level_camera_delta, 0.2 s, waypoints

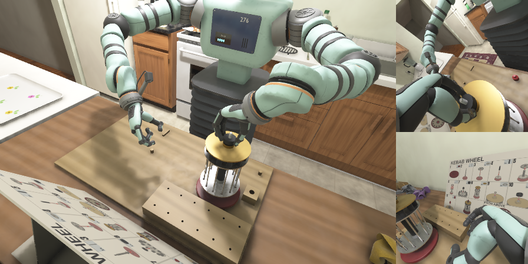R -81 392 454, 77 62 -13, -25 11 -96, 26, tips 13 13 91, 14 66 92, 5 37 62. L 99 325 389, 0 100 1, 72 1 -69, 23, tips 15 -21 104, 17 -58 105, 3 -54 105. Base. Camera 541, 5 62 78, 100 -7 0

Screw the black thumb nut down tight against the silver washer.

R500500500500500500499t500499500i500500500m500500499 L499499501500494500502t500500500i500499500m501499500 B500500500
